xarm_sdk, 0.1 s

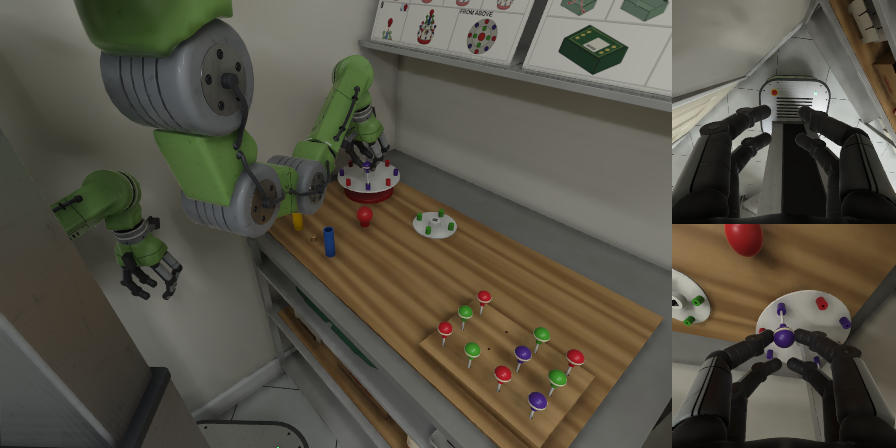R 592 -407 143, 27 -16 -95, 53 85 1, 19, tips 18 -17 147, 18 18 147, -18 11 145, -18 -11 145. L 242 70 25, 0 0 -100, 0 -100 0, 29, tips 18 23 147, 18 -22 146, -18 -22 146, -18 22 146. Base. Camera -320 -386 619, 80 7 -60, 5 -100 -6
right.set_servo_cartesian([592.1, -406.7, 143.4, 179.4, 18.3, 147.9])
right.set_gripper_position(129)
right.move_thumb(18.4, -17.1, 146.6)
right.move_index(18.4, 18.0, 147.4)
right.move_middle(-18.4, 10.8, 144.6)
right.move_ring(-18.4, -10.6, 144.7)
left.set_servo_cartesian([241.5, 69.7, 24.9, -179.9, 0.0, -0.1])
left.set_gripper_position(197)
left.move_thumb(18.4, 22.8, 146.6)
left.move_index(18.4, -22.5, 146.3)
left.move_middle(-18.4, -22.5, 146.3)
left.move_ring(-18.4, 22.5, 146.3)
base.move(0.0, 0.0, 0.0)

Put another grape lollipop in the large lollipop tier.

right.set_servo_cartesian([592.1, -407.1, 139.4, 179.3, 17.9, 147.8])
right.set_gripper_position(28)
right.move_thumb(18.4, -12.6, 145.1)
right.move_index(18.4, 10.9, 144.9)
right.move_middle(-18.4, 10.5, 144.5)
right.move_ring(-18.4, -10.3, 144.5)
left.set_servo_cartesian([241.5, 69.6, 24.9, -179.9, 0.0, -0.1])
left.set_gripper_position(198)
left.move_thumb(18.4, 23.4, 146.9)
left.move_index(18.4, -22.6, 147.0)
left.move_middle(-18.4, -22.6, 147.0)
left.move_ring(-18.4, 22.6, 147.0)
